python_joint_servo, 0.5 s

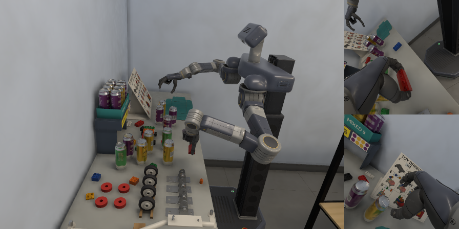R joints 80 89 -85 125 45 -56 58, 493 -270 1038, 37 0 -93, 93 0 37, 73, tips 15 3 124, 24 91 125, 7 91 125, -10 41 66, -21 39 59. L joints 84 72 -80 101 110 -95 -75, 346 300 939, 0 1 -100, 6 100 1, 57, tips 15 -11 125, 24 -83 125, 7 -84 125, -10 -41 57, -21 -41 52. Torso joints 553. Base. Camera 485 1296 1568, -3 -91 -42, -100 0 6
right.servo_j([1.398, 1.546, -1.485, 2.180, 0.784, -0.978, 1.009])
right.gripper.move(0.073)
right.move_thumb(0.015, 0.003, 0.124)
right.move_index(0.024, 0.091, 0.125)
right.move_middle(0.007, 0.091, 0.125)
right.move_ring(-0.010, 0.041, 0.066)
right.move_little(-0.021, 0.039, 0.059)
left.servo_j([1.475, 1.249, -1.398, 1.761, 1.913, -1.655, -1.308])
left.gripper.move(0.057)
left.move_thumb(0.015, -0.011, 0.125)
left.move_index(0.024, -0.083, 0.125)
left.move_middle(0.007, -0.084, 0.125)
left.move_ring(-0.010, -0.041, 0.057)
left.move_little(-0.021, -0.041, 0.052)
torso.move(0.553)
base.move(0.000, 0.000, 0.000)

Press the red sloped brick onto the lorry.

right.servo_j([1.398, 1.547, -1.484, 2.179, 0.785, -0.978, 1.009])
right.move_thumb(0.015, 0.002, 0.124)
left.servo_j([1.242, 1.409, -1.289, 1.818, 1.816, -1.332, -0.562])
left.gripper.move(0.042)
left.move_thumb(0.018, -0.050, 0.115)
left.move_index(0.022, -0.062, 0.122)
left.move_middle(0.006, -0.064, 0.120)
left.move_ring(-0.011, -0.043, 0.056)
left.move_little(-0.021, -0.041, 0.051)
